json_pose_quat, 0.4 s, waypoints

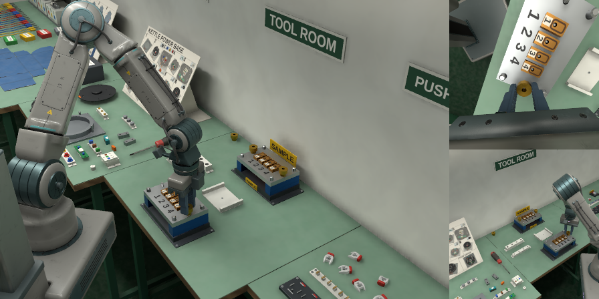R 232 -315 94, 0 0 -100, 96 -29 0, 26. Base. Camera -789 -606 943, 83 15 -53, 18 -98 0
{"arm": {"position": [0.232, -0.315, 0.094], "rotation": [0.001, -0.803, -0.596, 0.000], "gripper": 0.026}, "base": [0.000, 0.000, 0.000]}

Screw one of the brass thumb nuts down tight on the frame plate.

{"arm": {"position": [0.232, -0.314, 0.094], "rotation": [0.001, -0.989, -0.151, 0.001], "gripper": 0.000}, "base": [0.000, 0.000, 0.001]}
